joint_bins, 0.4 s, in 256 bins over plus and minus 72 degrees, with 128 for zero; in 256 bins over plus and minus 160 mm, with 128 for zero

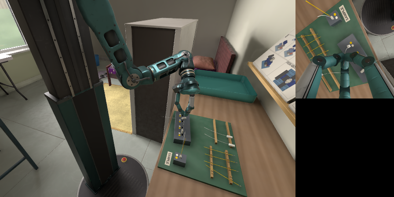R joints -61 14 91 -60 -113 -98, 349 226 177, 16 -25 -95, -71 65 -29, 0, tips 0 -8 152, 5 3 151, -5 3 151. Torso joints 833. Base. Camera 485 -271 572, -47 68 -55, 82 58 2

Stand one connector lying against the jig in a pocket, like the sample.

129 129 125 129 130 130 1 128 128 128 128 128 128 128 128 128 128 128 128 128
